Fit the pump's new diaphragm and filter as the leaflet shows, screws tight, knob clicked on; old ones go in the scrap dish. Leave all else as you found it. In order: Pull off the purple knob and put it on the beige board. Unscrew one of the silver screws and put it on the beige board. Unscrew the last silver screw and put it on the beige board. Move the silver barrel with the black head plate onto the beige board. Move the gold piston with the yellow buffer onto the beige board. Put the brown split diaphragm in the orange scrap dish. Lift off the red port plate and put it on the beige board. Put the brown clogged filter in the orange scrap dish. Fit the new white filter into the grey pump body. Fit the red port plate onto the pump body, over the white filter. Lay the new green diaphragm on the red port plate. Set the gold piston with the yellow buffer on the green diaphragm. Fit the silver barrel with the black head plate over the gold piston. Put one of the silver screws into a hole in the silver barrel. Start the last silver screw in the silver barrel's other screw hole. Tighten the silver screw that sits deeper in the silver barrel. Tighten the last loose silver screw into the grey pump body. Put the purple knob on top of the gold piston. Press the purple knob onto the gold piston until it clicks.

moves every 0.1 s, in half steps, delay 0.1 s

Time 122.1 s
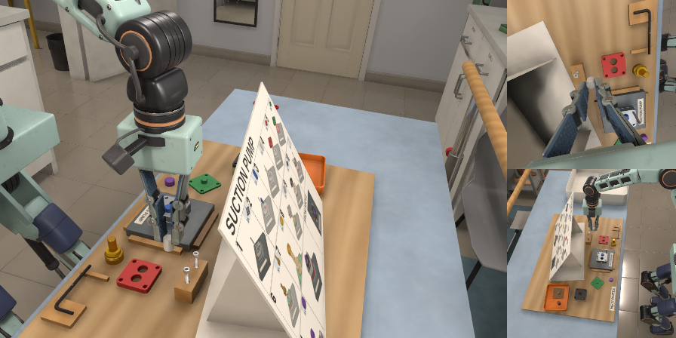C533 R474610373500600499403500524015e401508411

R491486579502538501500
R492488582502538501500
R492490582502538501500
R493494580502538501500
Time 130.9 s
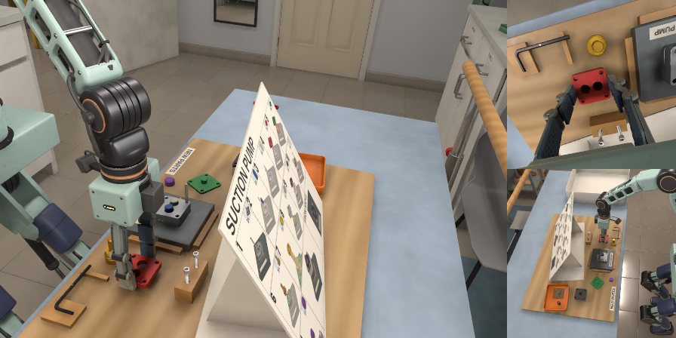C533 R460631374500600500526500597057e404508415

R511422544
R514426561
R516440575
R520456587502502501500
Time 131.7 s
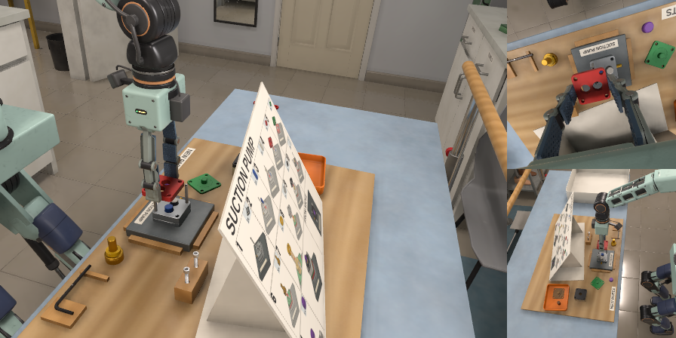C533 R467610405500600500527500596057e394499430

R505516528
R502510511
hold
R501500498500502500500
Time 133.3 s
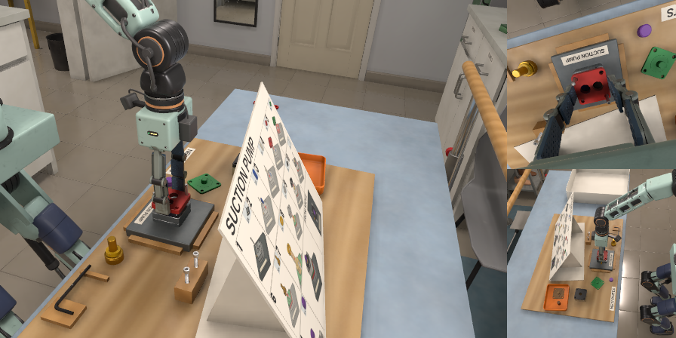C533 R468624410500600501526500596057e400502431

R500510500
hold
hold
R500504500500500500511
hold
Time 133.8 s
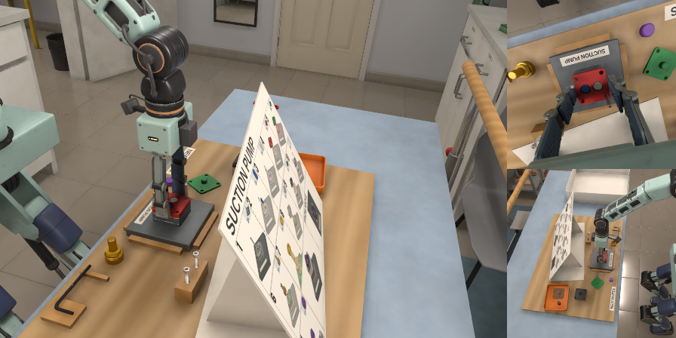C533 R468625410500600500526500597057e401502430

hold
hold
R500484500
R500458500
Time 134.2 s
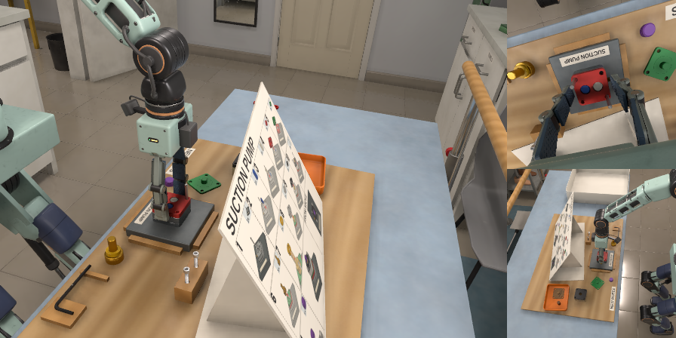C533 R468626410500600500526500596069e401502430

R502438511500506500500
R510430531500514500500
R520446553500524500500
R524476570500532500500
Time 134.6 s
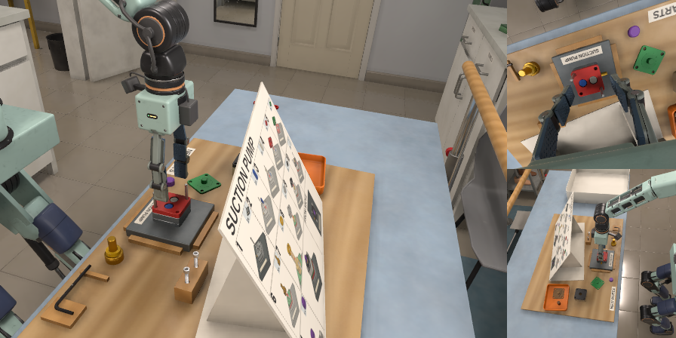C533 R469614413500600500531500595069e396499433

R529502578500538500500
R530518584501540503500
R529536581502538501500
R527558577502536501500
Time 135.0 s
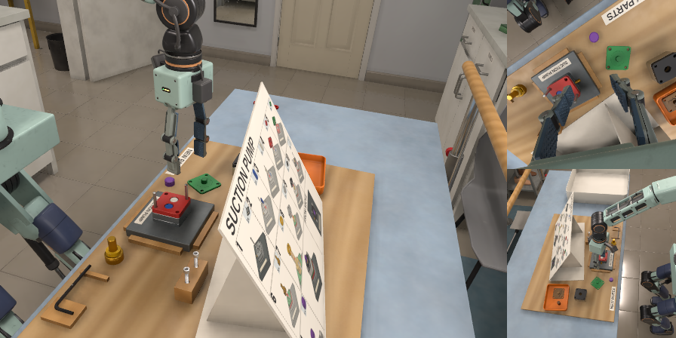C533 R475612429500600500555500583069e398500439

R520564563500530500500
R515554545501522498500
R509534526501512498500
R503514509
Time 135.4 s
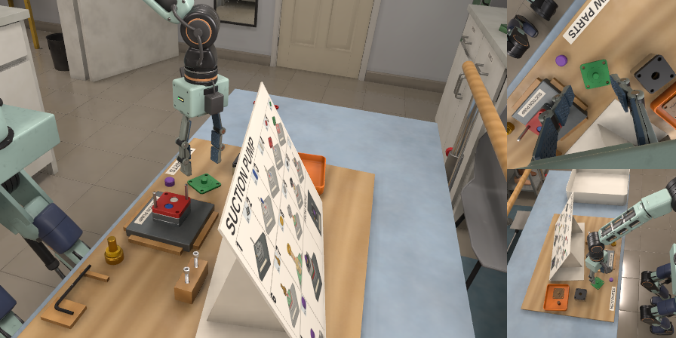C533 R479625443499600500573501569069e407505444

hold
R500498500501500498500
hold
R500504500500500500461
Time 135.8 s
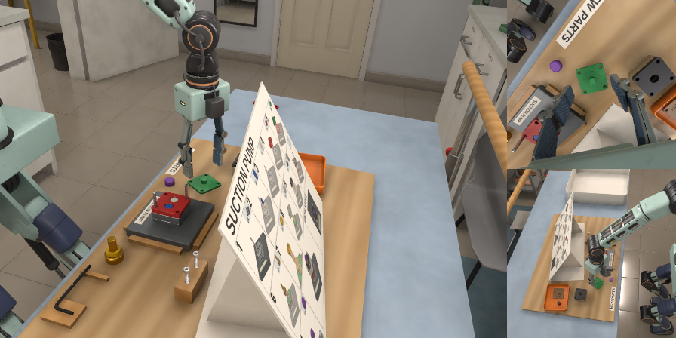C533 R480626444500600500574500567069e408505444

R500510500
R500516500
R503516499
R503516499
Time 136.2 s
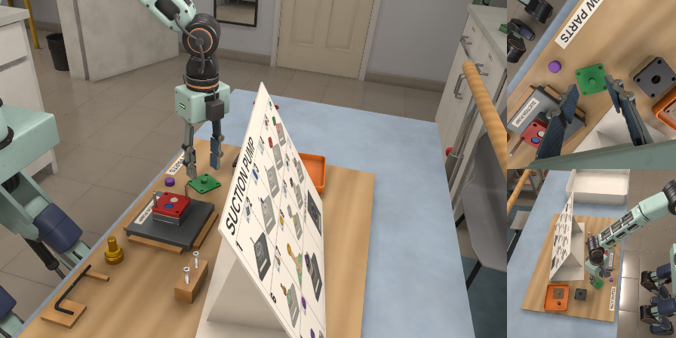C533 R480628445500600500574500567044e409506444

R503518499
R500520500
R500522500
R500518500
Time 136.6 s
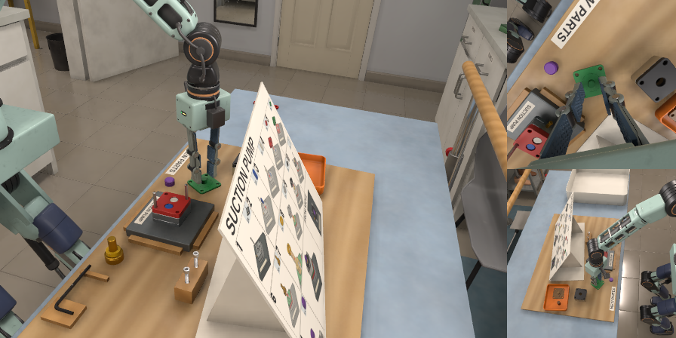C533 R480632444500600500574500567030e412508444

hold
hold
hold
R500500500500500500477
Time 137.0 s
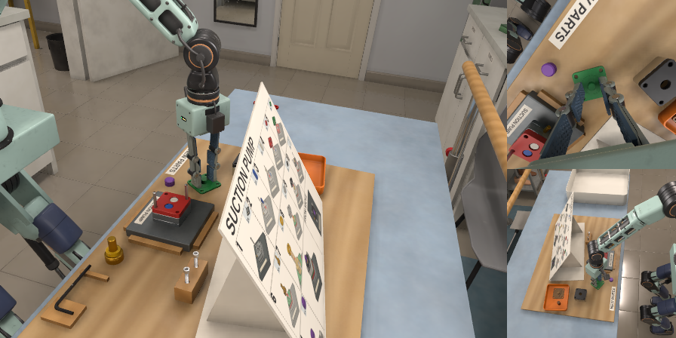C533 R480635444500600500574500567030e413508444

hold
hold
hold
hold
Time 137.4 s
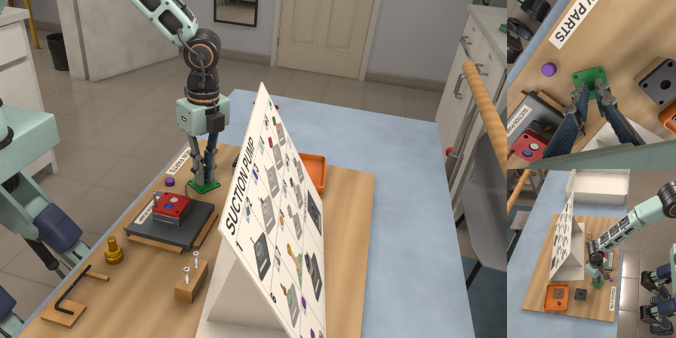C533 R480635444500600500574500567013e413508444

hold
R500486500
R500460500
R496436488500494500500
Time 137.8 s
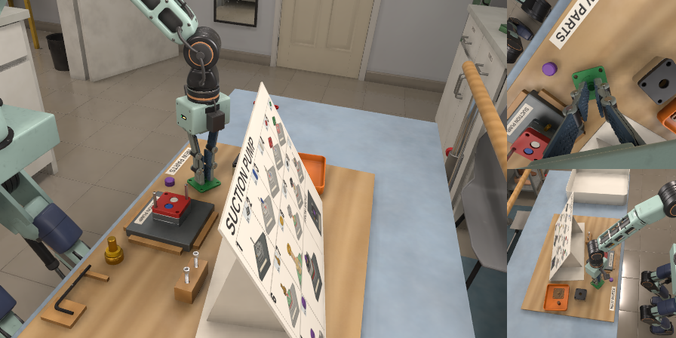C533 R480633444500600500574500567013e412508444

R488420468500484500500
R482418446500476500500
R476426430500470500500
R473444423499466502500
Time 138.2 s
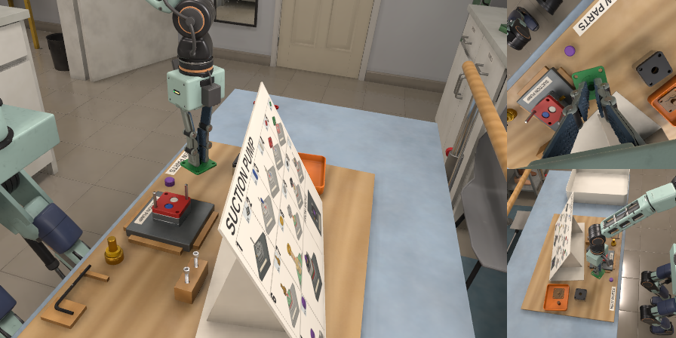C533 R477616436501600500564499577013e402502441

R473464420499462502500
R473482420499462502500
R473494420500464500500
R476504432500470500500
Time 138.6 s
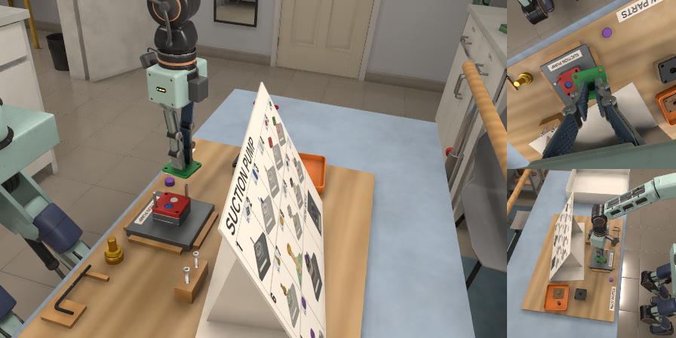C533 R471609419500600501541500591013e395499436

R483514454498478499500
R493516475497488501500
hold
R499500497
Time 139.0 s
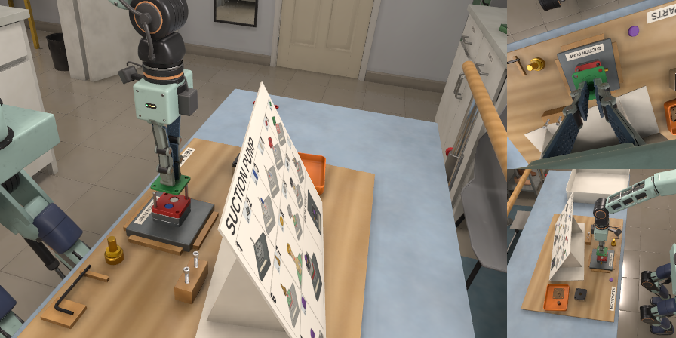C533 R468611410500600500528500596013e394499432

hold
hold
R499508502
R499514502500498500500
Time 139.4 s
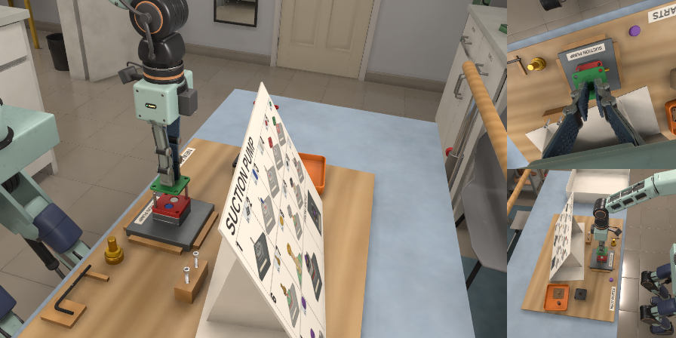C533 R468611410500600500528500596013e394499432

R499516502
R500516500
R500520500
R500526500
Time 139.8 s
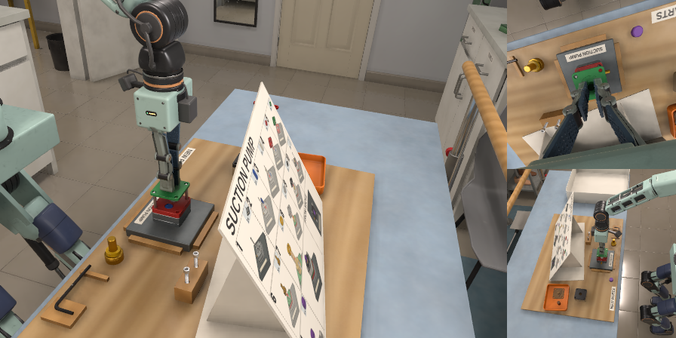C533 R468615410500600500527500596013e396499432

R500528500
R500528500
R500522500
R500516500
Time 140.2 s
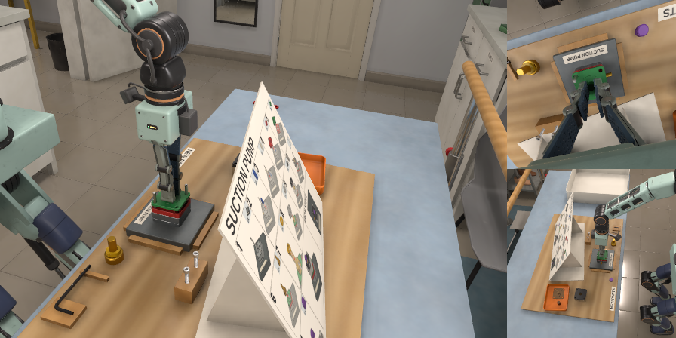C533 R468621410500600500527500596013e398501431

R500510500
hold
hold
R500506500500500500517
